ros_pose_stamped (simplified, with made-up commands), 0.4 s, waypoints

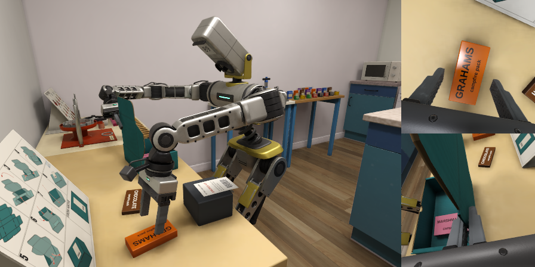R 525 -193 172, -6 79 -61, 100 6 -2, 5. L 619 342 65, 23 1 -97, 4 -100 0, 75. Base. Camera 783 815 432, -53 -80 -29, -83 56 -2
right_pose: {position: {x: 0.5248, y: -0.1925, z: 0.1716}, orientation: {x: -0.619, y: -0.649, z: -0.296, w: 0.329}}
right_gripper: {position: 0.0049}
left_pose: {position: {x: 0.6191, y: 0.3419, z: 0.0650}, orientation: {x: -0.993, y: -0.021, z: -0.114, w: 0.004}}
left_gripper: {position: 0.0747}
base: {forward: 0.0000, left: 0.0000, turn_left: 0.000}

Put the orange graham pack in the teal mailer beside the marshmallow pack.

right_pose: {position: {x: 0.5252, y: -0.1927, z: 0.1695}, orientation: {x: -0.619, y: -0.649, z: -0.295, w: 0.328}}
right_gripper: {position: 0.0000}
left_pose: {position: {x: 0.6207, y: 0.3408, z: 0.0222}, orientation: {x: -0.993, y: -0.021, z: -0.114, w: 0.005}}
left_gripper: {position: 0.0687}
base: {forward: 0.0000, left: 0.0001, turn_left: 0.000}
